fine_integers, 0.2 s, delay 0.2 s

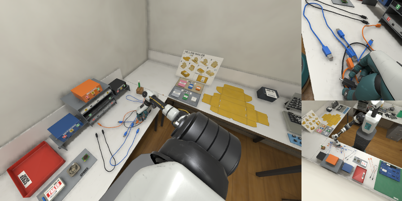R 380 -359 24, -22 15 -96, 57 82 0, 13, tips 15 27 125, 15 67 125, 7 43 74, -10 40 66, -22 39 60. Base. Head -50 48. Camera 42 -66 748, 43 -51 -75, -77 -64 0
37961,-35943,2431,-8585,-27548,-1158,1305,1512,2683,12464,1511,6655,12511,669,4320,7442,-990,4024,6580,-2158,3920,5989,0,0,0,-8711,8385

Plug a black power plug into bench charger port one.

37959,-35947,2453,-8582,-27549,-1153,231,1519,3494,12470,1609,5857,12581,665,4320,7451,-998,4027,6586,-2128,3924,5955,-3,10,0,-8682,8387
